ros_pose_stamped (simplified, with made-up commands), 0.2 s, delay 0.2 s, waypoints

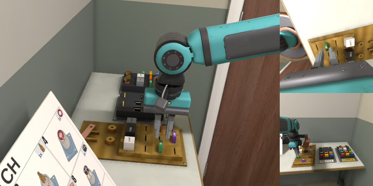R 448 -161 75, 0 -1 -100, 95 -31 0, 18. Camera 710 424 521, -27 -84 -46, -96 27 7
pose: {position: {x: 0.4478, y: -0.1614, z: 0.0755}, orientation: {x: 0.810, y: 0.587, z: -0.004, w: 0.003}}
gripper: {position: 0.0179}

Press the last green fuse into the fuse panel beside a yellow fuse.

pose: {position: {x: 0.4480, y: -0.1597, z: 0.0640}, orientation: {x: 0.807, y: 0.590, z: 0.001, w: 0.001}}
